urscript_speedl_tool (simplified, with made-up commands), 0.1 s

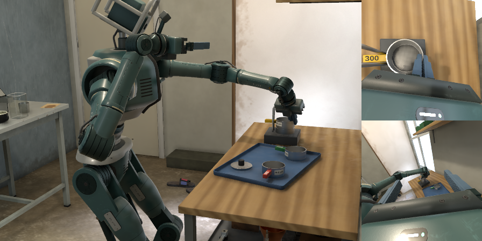R 32 146 1458, 74 7 67, 67 4 -74, 110. L 467 529 1901, 33 82 46, 83 -2 -56, 3. Base. Camera 626, -1 26 97, 100 3 0

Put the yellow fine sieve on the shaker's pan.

right: speedl(in_tool([0.000, 0.000, 0.000, 0.00, 0.00, 0.00]), a=5)
right: rq_move(0)
left: speedl(in_tool([-0.006, -0.009, 0.013, 0.00, 0.00, 0.00]), a=5)
left: rq_move(255)
set_base([0.000, 0.000, 0.00])
